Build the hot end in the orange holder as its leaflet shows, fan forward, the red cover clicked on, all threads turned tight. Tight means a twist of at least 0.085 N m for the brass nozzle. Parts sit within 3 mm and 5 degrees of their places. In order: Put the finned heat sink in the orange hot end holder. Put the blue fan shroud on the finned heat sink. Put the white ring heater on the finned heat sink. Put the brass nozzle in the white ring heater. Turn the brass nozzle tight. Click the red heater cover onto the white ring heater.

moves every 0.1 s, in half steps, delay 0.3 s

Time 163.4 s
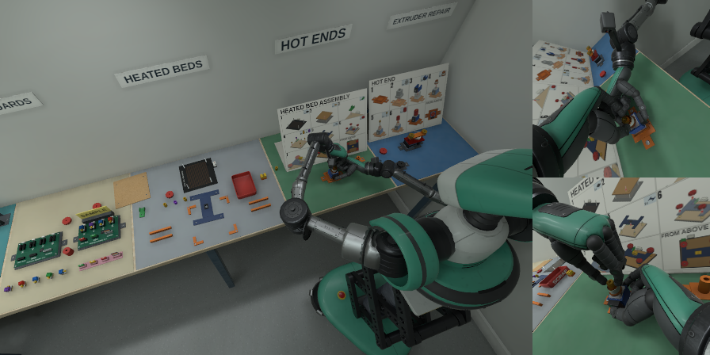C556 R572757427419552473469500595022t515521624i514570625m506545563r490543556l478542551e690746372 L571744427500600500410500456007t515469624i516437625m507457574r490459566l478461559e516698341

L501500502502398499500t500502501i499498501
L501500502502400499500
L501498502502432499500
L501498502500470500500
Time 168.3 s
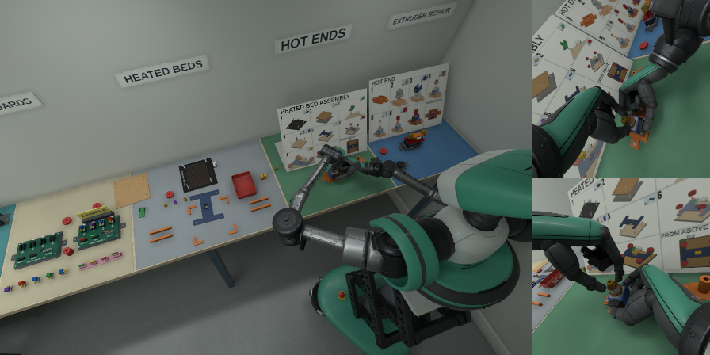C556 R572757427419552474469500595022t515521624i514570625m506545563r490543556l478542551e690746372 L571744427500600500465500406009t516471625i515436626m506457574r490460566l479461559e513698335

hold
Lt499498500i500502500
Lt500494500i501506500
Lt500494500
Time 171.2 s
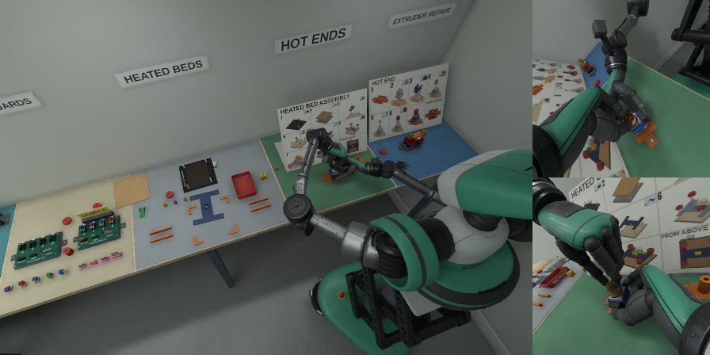C556 R572756427419552474469499595022t513520625i515569624m506545563r490543556l478542551e690746372 L571744428501600500400501491005t522467624i517439625m506456566r490459559l478460553e522700350

Lm500500502r500499503l500500504
Lm500500502r500500502l500500502
Lt499500501m500500502r500500502l500500502
Lt499500500m500500502
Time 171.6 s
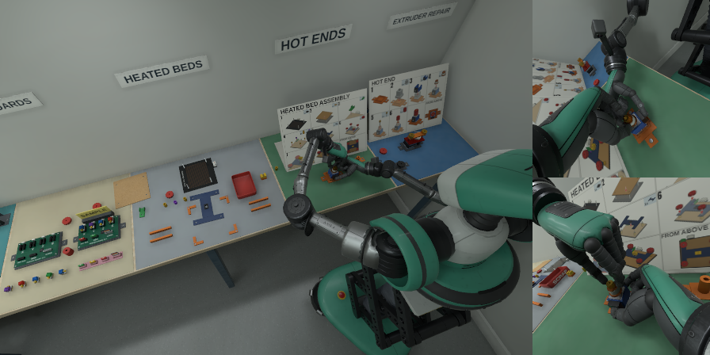C556 R572757427419552474469499595022t514520624i515569625m506545563r490543556l478542551e690746372 L571744428501600500400501491011t517471624i515435626m506456568r490459563l479461557e522700350

Lt499500500m500500502r500501501
Lm500500502l501500500
R502508499 L500496500t500506500i500495500m500500502r500500501
R502504499t501535488i505470489 L500492500t500509500i500492500m500500502
R504502498t500518496i502485496 L501482502m500500502
Rt501500500i500499500 L501472502
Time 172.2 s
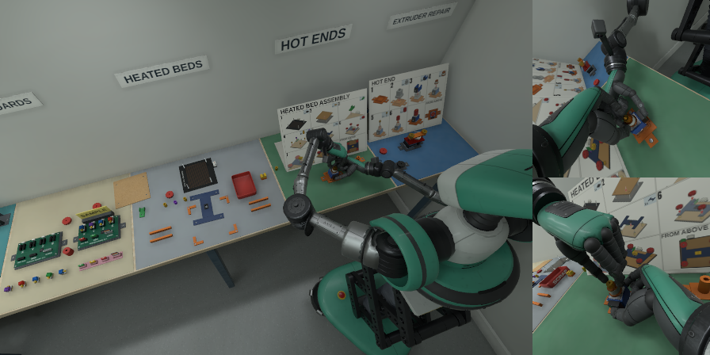C556 R572756427419552474469500595022t514520624i515569625m506545563r490543556l478542551e690746372 L571744428501600500400501491013t515473624i515433626m507457572r490460566l479461559e522700350

Rt500499500i500501500 L502464499
Rt500498500 L502462499i500499500e495480503
Rt499498500i500501500 L500466500
R500500500t499496500i500501500 L500476500
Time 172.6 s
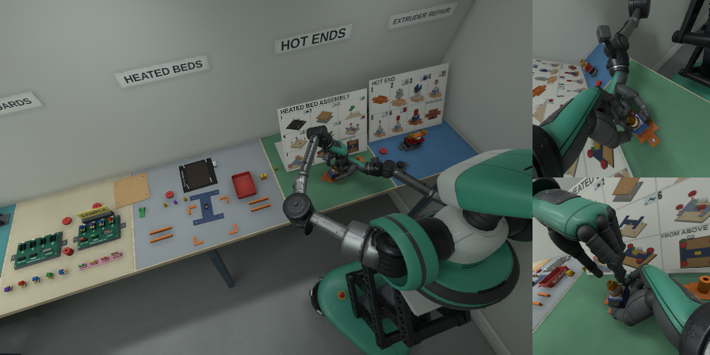C556 R572757427419553474469500595025t514519625i514572625m506545563r490543556l478542551e690746372 L571739428501600500400501491024t515480624i515426626m507457574r490460566l479461559e522698350

Rt500492500i500509500m500499505r500498504l500500502 L500486500
Rt501490500i501516500m500498507r500499504l501498505
Ri501511500m500498508r500497504l501497506
Rt501497500i501504500m500500506r500499505l500498503
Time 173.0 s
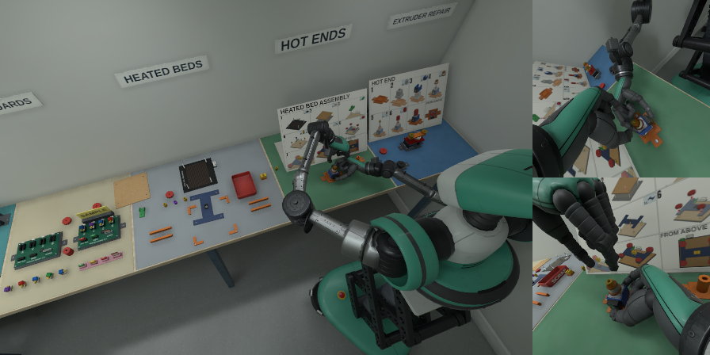C556 R572757427419553474469500595030t513515625i514575625m506544563r490542557l478542551e690746372 L571734428501600500400501491025t515481624i515426626m507457574r490460566l479461559e521696351

Ri500499500m500501505r500499505l500500502
Rl500500502
hold
Rr500500501
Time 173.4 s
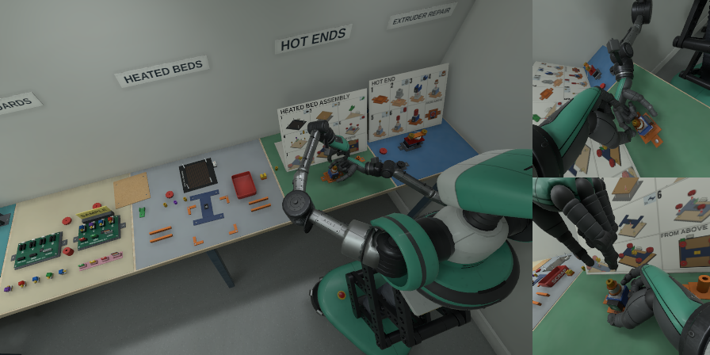C556 R572757427419553474469500595041t515508625i515586625m506543572r490540563l478540556e690746372 L571734428501600500400501491025t515481624i515426626m507457574r490460566l479461559e521696351

Rr500500501l500500501
hold
R504498500
R510494502
R519488506l501499501
R524484508
R532480511
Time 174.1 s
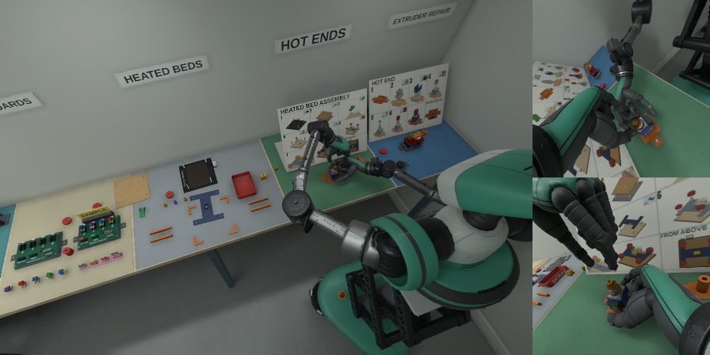C556 R573756427419553474469500595041t515508625i515585625m506544574r490540566l478540559e690746372 L571734428501600500400501491025t515481624i515426626m507457574r490460566l479461559e521696351

R538474512
R540474513
R535476511t500499500i500499500
R524476508t500505500i500494500
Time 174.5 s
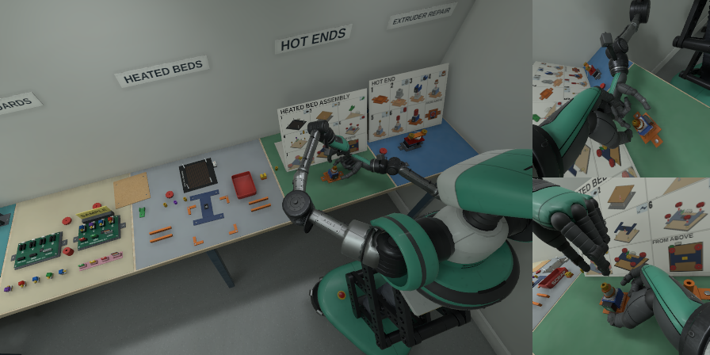C556 R579752429419553474469500595041t515508625i515585625m506544574r490540566l479539560e696745373 L571734428501600500400501491025t515481624i515426626m507457574r490460566l479461559e521696351

R511472504t500510500i500489500
R502460499t500510500i500495500
R499448498t500503500i500495500
R500442500t500502500i500497500e496488522
